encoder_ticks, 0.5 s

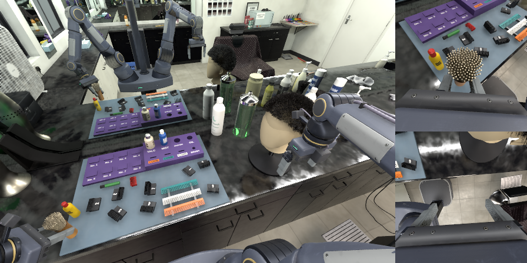R joints 2 -15 -21 107 -24 80 -21, 261 -418 244, 0 0 -100, 0 -100 0, 110. L joints 23 9 -29 126 53 49 -137, 351 329 93, 51 -48 -71, -68 -73 0, 34. Torso joints 582. Base. Camera 51 -24 683, 71 -22 -67, -29 -96 0
2072,1876,1804,3260,1772,2959,1814,110,2311,2153,1720,3482,2647,2601,491,34,582,0,0,2048

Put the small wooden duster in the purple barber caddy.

2072,1876,1804,3260,1772,2959,1814,110,2096,2053,1883,3516,2580,2327,943,30,582,0,0,2048
